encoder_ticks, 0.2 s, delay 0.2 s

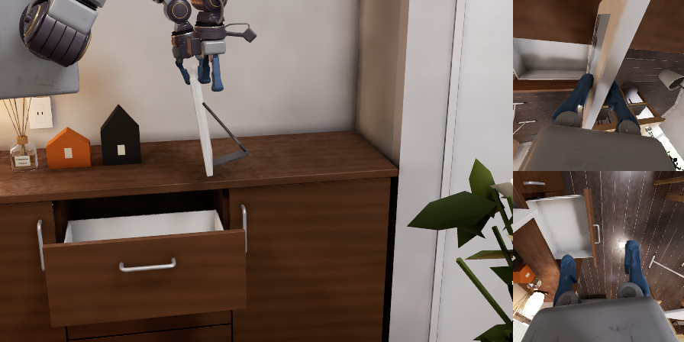R joints 149 -1 35 108 23 -42 16, 360 -73 1121, 0 0 -100, 0 -100 0, 72. L joints 137 -10 -26 108 -32 -20 -105, 422 268 1060, 19 -7 -98, 93 -30 20, 15. Torso joints 588. Base. Camera -88 -1499 1432, 34 88 -33, 93 -36 -1
3738,2033,2450,3277,2309,1565,2226,72,3612,1938,1750,3281,1682,1824,854,15,588,0,0,2048

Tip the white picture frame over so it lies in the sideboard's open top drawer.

3737,2033,2450,3275,2308,1565,2227,72,3614,1939,1748,3279,1681,1823,852,0,588,-51,-98,2091
